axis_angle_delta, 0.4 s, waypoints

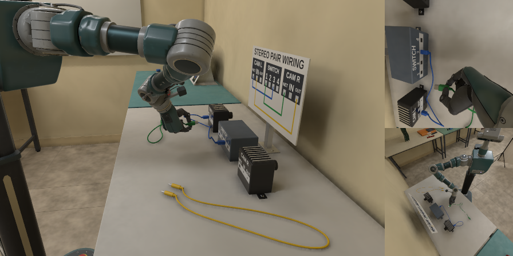R 478 -237 94, 93 12 -35, -29 -34 -89, 0, tips 28 40 105, 21 59 126, 5 40 64, -10 38 59, -21 38 54. Base. Camera -256 -862 463, 72 59 -37, 64 -77 0

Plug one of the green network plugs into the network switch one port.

position: -0.1 -0.1 0.0; thumb: 0.0 0.3 -0.1; index: 0.0 -0.4 -0.1; middle: 0.0 0.0 0.0; ring: -0.1 0.0 0.1; little: 0.1 0.0 0.1
base: 0.7 1.1 0.0
